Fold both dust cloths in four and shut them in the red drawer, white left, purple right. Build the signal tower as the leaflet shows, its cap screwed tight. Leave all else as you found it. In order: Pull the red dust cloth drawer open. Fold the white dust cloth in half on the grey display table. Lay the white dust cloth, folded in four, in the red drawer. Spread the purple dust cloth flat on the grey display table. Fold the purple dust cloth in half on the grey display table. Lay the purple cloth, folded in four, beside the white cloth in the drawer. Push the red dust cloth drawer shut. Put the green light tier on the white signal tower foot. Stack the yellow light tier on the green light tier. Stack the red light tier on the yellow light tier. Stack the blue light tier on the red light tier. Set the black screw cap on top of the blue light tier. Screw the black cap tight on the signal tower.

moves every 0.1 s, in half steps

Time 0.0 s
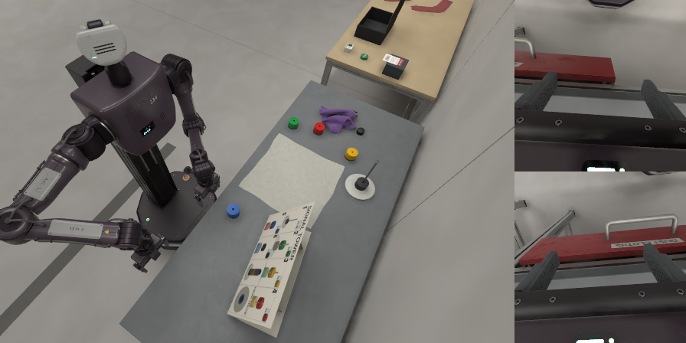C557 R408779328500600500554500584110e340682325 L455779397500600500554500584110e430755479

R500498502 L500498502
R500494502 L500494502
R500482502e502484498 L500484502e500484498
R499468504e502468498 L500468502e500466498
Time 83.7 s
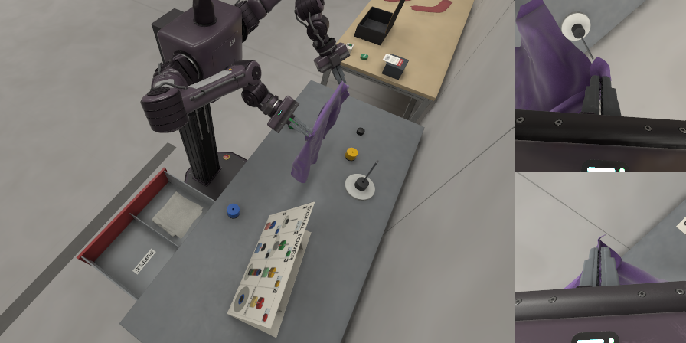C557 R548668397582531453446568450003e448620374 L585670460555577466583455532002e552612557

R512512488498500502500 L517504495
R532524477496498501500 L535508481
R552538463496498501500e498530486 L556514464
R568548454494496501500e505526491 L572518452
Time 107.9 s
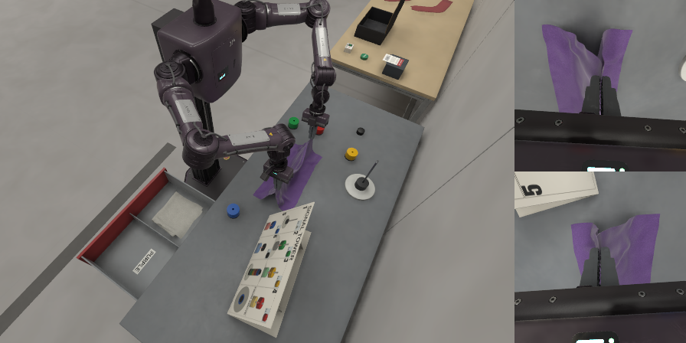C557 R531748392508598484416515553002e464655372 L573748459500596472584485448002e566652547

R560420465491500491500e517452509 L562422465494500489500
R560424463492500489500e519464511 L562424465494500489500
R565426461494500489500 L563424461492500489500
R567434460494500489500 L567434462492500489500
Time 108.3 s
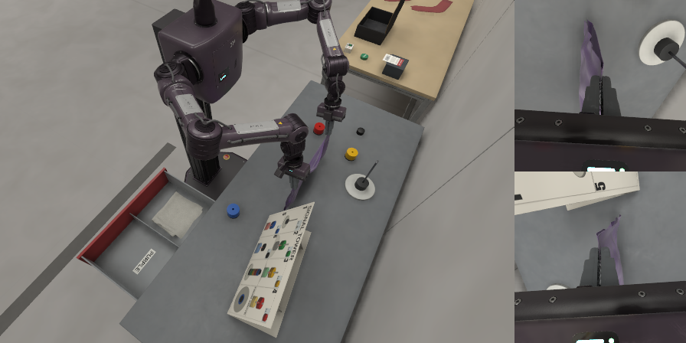C557 R546732383516596479418525552002e467646374 L588731451508594466583475450002e566645545

R571466456493500491500 L573466459494500489500
R569504458495500493500 L569504458497500491500e503502442
R533538481497500493500 L534538479497500493500
R491560507497500493500 L491558505
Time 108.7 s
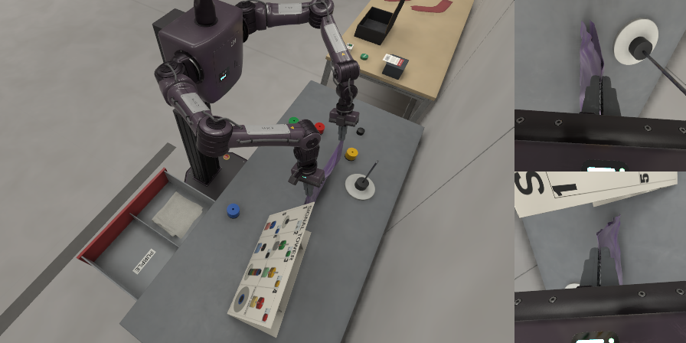C557 R557735377520595476419530551002e474646377 L599735444512593464581470450002e567645537

R456560526495500493500 L457560528497500495500
R440548537 L441550540495500493500
R437546541497500495500 L437546541495500493500
R442550538497500493500 L440548537497500495500e495520530
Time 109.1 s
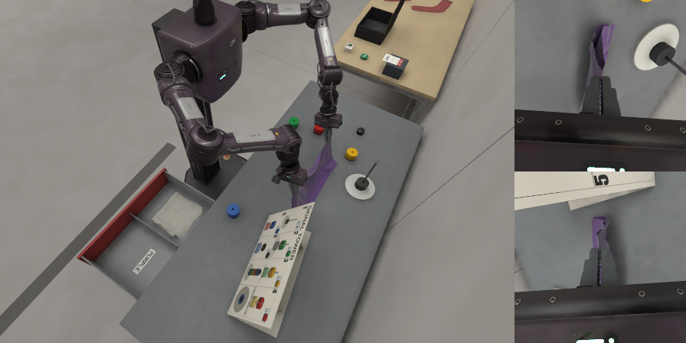C557 R544746385524593473421535550002e467652373 L587746452517591461580464451002e566652546

R444552534497500495500 L444550536498500498500
R444550536497500495500 L444550536497500495500
R442548538497500495500 L440550537497500495500
R439548539497500495500 L440546537497500495500
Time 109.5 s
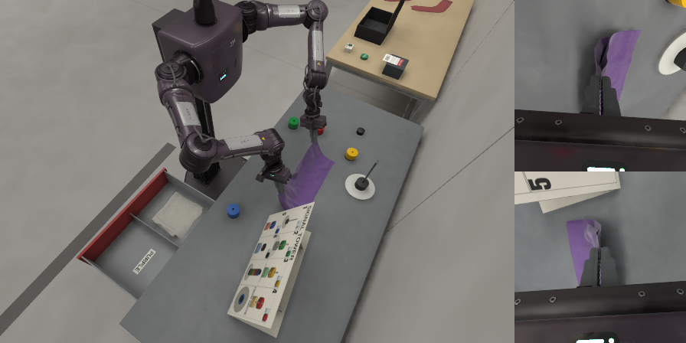C557 R532758392527592471422539549002e462658371 L574757460519589459579461452002e565657553

R441546540497500495500 L440546537497500495500e493524517
R442546538499500496500 L442546538497500495500e493522517
R446544534499500494500 L446544534497500495500
R449538531497500495500 L449538531497500495500
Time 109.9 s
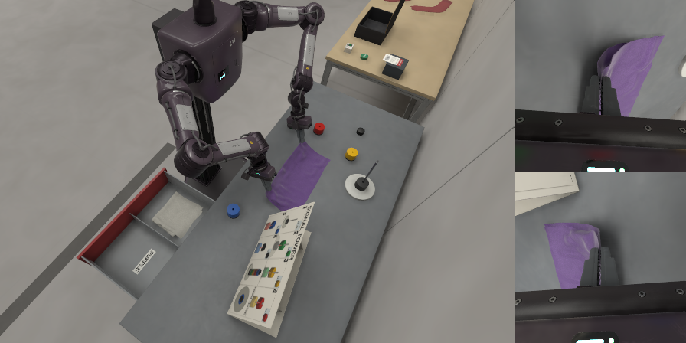C557 R519768400531590469424543548002e458664370 L562768468523588458577457453002e563662558

R455532528497498495500 L453532529497500495500
R462526526 L460526526497500495500e486532524
R460522524498500498500 L462522525497500495500e486530524
R462520525497500495500 L464520525e486526524
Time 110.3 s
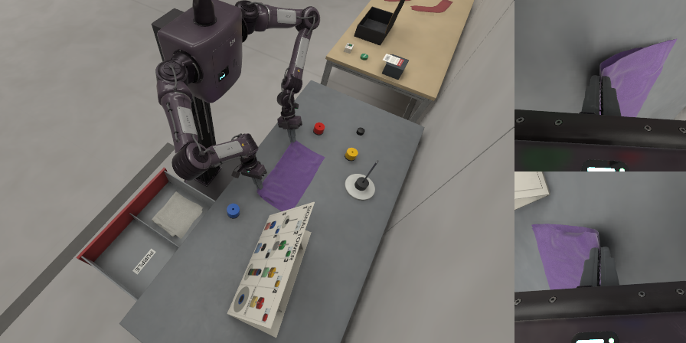C557 R511774406534588467425546547002e456669370 L553773473525586456576454454002e561668563

R466518523 L466518523499500496500e485528522
R471516518498500498528 L471516518499500496528e490520515
R482508509 L482508509e495510505
R493502503 L493502503
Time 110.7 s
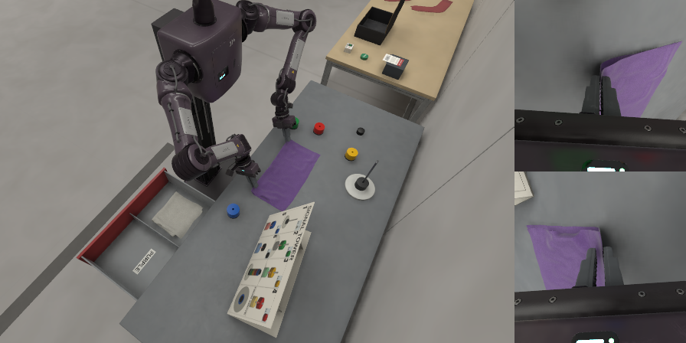C557 R506777409535587466426548547016e456671371 L548776476527585455575452454002e558673567

hold
hold
hold
hold
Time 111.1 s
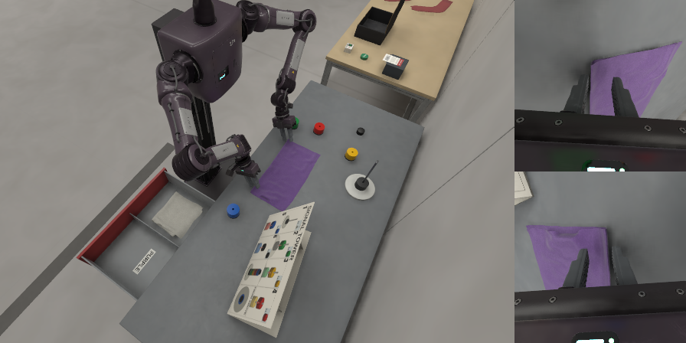C557 R506777409535587466425548547030e455671371 L548776476527585455575452454030e558673567

hold
R498496502 L498496502
R492482499 L497482508500500502500
R486464496504500503540 L496464512501500504540
R487440490509500507540e470466485 L502440512507500507540
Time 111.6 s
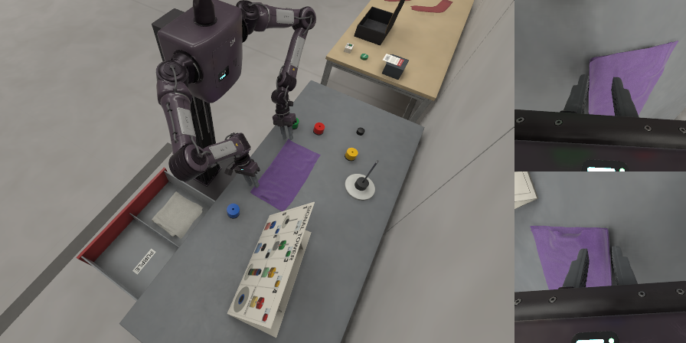C557 R505773408534588467425546547030e452669369 L548772477525586456576454454030e557670570

R495422483512500512540e470454485 L513422510513500510540
R510418473516498515540e465448489 L528420500518498513540
R525422467518498515540 L540422490524496514540
R532422464520498515531 L547424485526496512540
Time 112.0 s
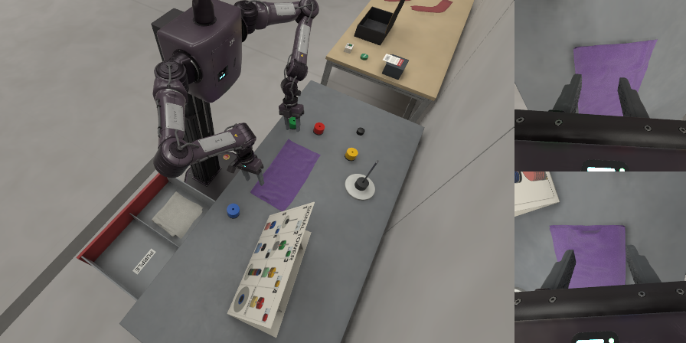C557 R507755403526594478421533551073e445658366 L553755478518593467580467450054e560661568

R534422463522496515500 L549422485526496512536e528452436
R533424467522496515500e492480499 L545422485526494514500e524448433
R529428470518498513500e508466501 L541426486524494512500e516452434
R521444479515500510500 L530442488517496509500e510464447
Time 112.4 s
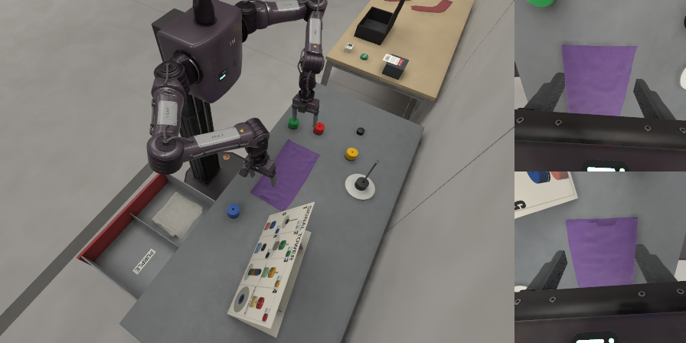C557 R514739395515599494416515553090e442651366 L564739474509598485584484448090e565651555

R516460486509498507500 L519460493511498506500e506470462
R505480495505498505500 L510480498e503484478
R502492500502500500500 L502492500502500500500e502494488
Le501502492
